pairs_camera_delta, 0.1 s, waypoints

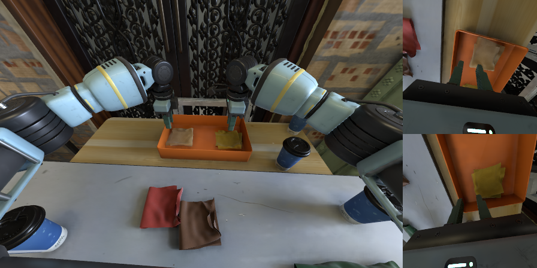R 116 -39 540, -1 71 70, 5 -70 71, 30. L -132 -47 554, -1 70 71, 5 -71 70, 30. Base. Head 3 45. Camera 514, 0 -71 -71

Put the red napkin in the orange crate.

R: position x=-1 y=+0 z=+1 rotation rx=-0.3 ry=+0.1 rz=-0.1 | L: position x=+0 y=+0 z=-1 rotation rx=+0.0 ry=+0.0 rz=-0.1 | base forward=+1 left=+36 turn_left=+0.0 | head pan=+0.3 tilt=+0.0
